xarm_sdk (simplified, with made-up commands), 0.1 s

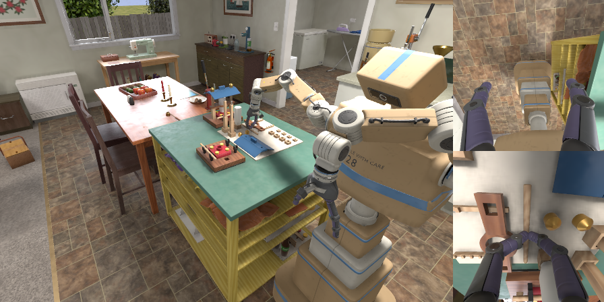R -4 -814 36, 4 -17 -98, 100 1 4, 0, tips 0 -7 146, 0 5 146. L 408 42 216, 0 0 -100, 0 -100 0, 126, tips 0 75 146, 0 -74 147. Base. Camera 892 342 768, -44 -72 -53, -85 53 -2
right.set_servo_cartesian([-3.9, -814.0, 36.3, 177.9, 10.0, 90.1])
right.set_gripper_position(0)
right.move_thumb(0.0, -7.1, 146.1)
right.move_index(0.0, 5.3, 146.4)
left.set_servo_cartesian([407.8, 41.7, 216.1, -179.9, 0.1, 0.0])
left.set_gripper_position(850)
left.move_thumb(0.0, 74.6, 146.0)
left.move_index(0.0, -74.0, 146.6)
base.move(0.0, 0.0, 0.0)

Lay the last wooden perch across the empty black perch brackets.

right.set_servo_cartesian([-5.1, -813.6, 36.5, 179.1, 7.7, 90.3])
right.move_thumb(0.0, -9.1, 145.1)
right.move_index(0.0, 6.3, 145.4)
left.set_servo_cartesian([407.8, 41.5, 216.0, -179.9, 0.0, 0.0])
